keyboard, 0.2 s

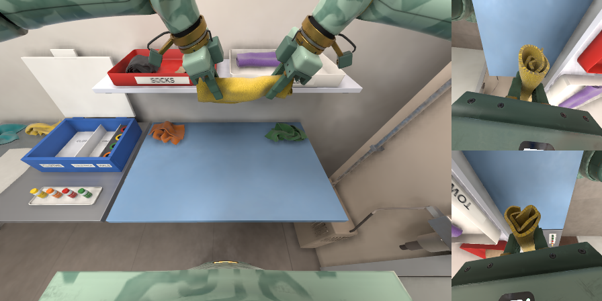R 119 203 380, -38 90 21, 0 22 -97, 23. L -20 203 375, 34 92 20, 0 -21 98, 19. Base. Head 0 50. Camera 1430, 0 77 64, 100 0 0

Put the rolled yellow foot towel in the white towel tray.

R> r18 w1 x2 L> r17 w1 x2
